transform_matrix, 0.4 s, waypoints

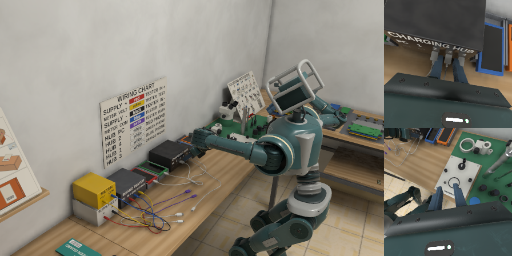R 292 -390 259, 54 39 -74, 59 -81 -1, 26. L 574 51 48, 67 0 -74, -1 -100 -1, 25. Base. Camera -373 1605 1087, 46 -78 -43, -85 -53 4
right matrix: 0.605 0.586 0.538 0.292 0.433 -0.810 0.395 -0.390 0.668 -0.006 -0.744 0.259; gripper: 0.026
left matrix: 0.743 -0.013 0.670 0.574 -0.015 -1.000 -0.003 0.051 0.670 -0.007 -0.743 0.048; gripper: 0.025
base: 0.000 0.000 0.000

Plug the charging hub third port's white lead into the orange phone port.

right matrix: 0.605 0.586 0.539 0.292 0.434 -0.810 0.395 -0.390 0.668 -0.005 -0.744 0.259
left matrix: 0.743 -0.013 0.669 0.544 -0.015 -1.000 -0.003 0.052 0.669 -0.008 -0.743 0.083
